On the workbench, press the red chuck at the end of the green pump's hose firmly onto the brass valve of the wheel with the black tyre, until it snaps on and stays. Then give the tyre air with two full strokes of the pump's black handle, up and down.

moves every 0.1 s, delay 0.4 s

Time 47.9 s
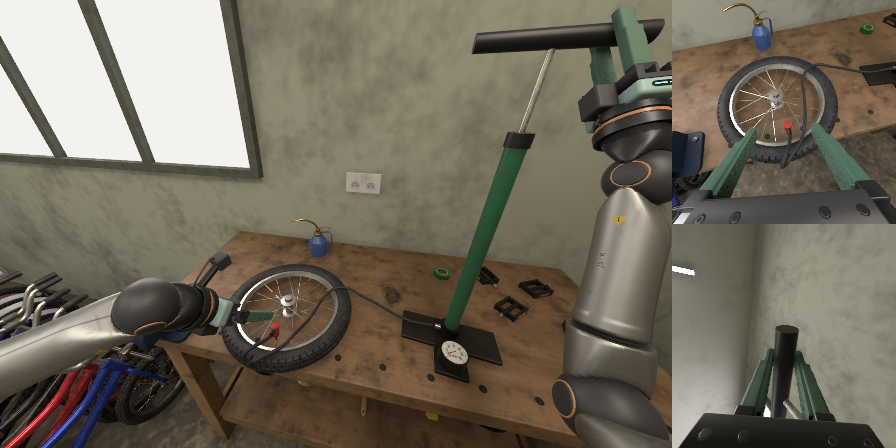C529 R598481356508424565524564573027e580588282 L452606338524575562593499464080e377578269

R500539516
hold
hold
hold
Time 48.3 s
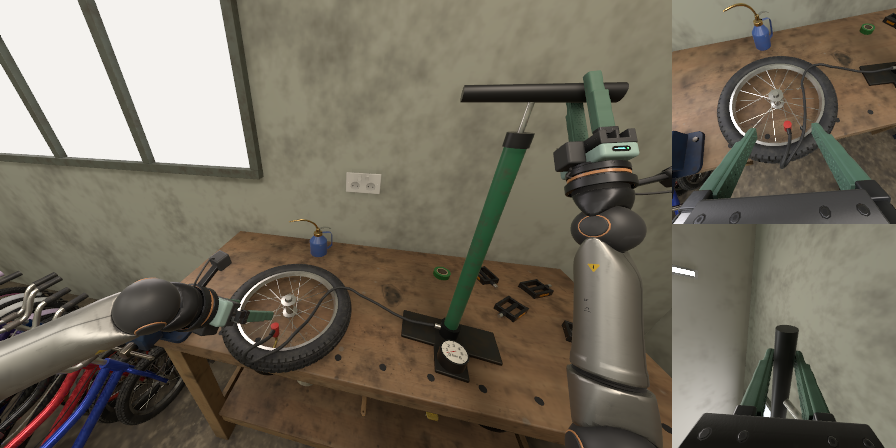C529 R598498356509423564524564573027e583599274 L452605338524575562593499464080e377578269

R499524514
R498520509494498501510
R497513504
R497503497496499500522e491505500
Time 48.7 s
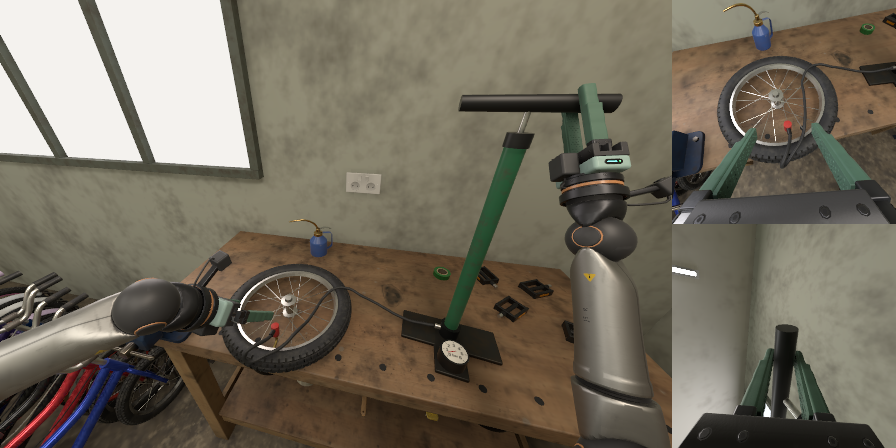C529 R598500356508423563524563574027e585601273 L452605338524575562593499464080e377578269

R497498494498500500500e493502501
Re497499501
hold
R501502500499500500505
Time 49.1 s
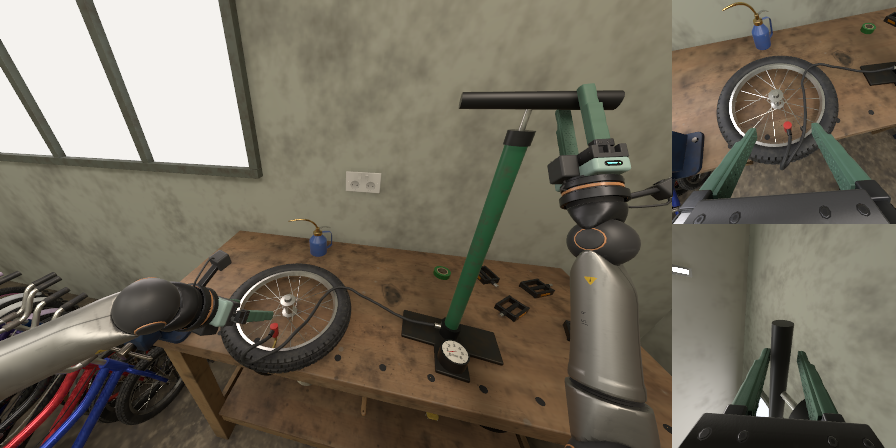C529 R597502356508426567522567571043e582602271 L452606337524575562593499464080e376578268

R500507494
R498514487500500500507
R497521480
R497526476500500500508
